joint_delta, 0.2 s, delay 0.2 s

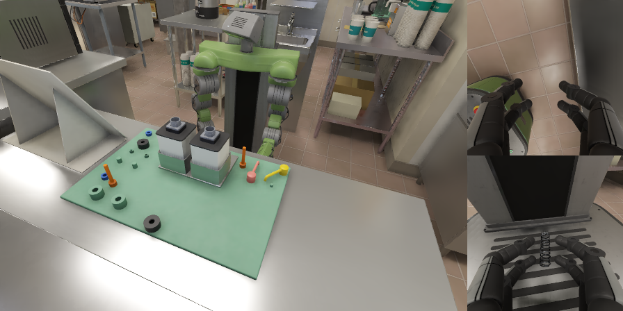R joints -44 -31 35 71 164 151 82, 43 -1 283, -86 11 -50, 12 99 0, 31, tips 18 -24 146, 18 24 147, -18 24 146, -18 -24 146. L joints -4 -33 78 62 130 135 -69, 435 177 392, 0 0 -100, 93 -38 0, 59, tips 18 29 147, 18 -46 152, -18 -30 147, -18 30 146. Torso joints 243. Base. Camera 1234 233 1353, -75 -17 -64, -25 97 4

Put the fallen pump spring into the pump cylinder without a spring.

R500507499488496506491484t500505499i500492498m500493498r500508498 L500500500500500500500499t500500499i500500500m500500500r500499500 B500500500
